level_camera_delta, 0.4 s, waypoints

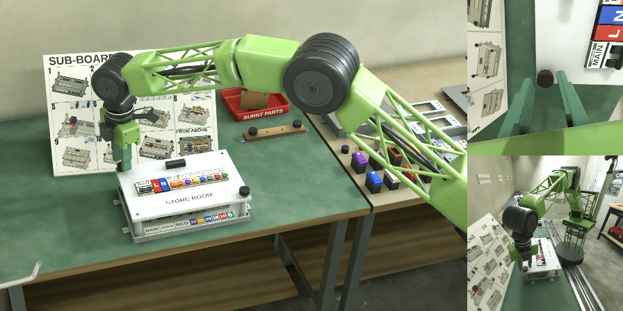R -210 1073 1333, 0 100 0, 58 0 -82, 34. Base. Camera 1165, 3 61 79, 100 -5 0

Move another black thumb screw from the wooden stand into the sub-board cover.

R547450530500466500500 B500500500
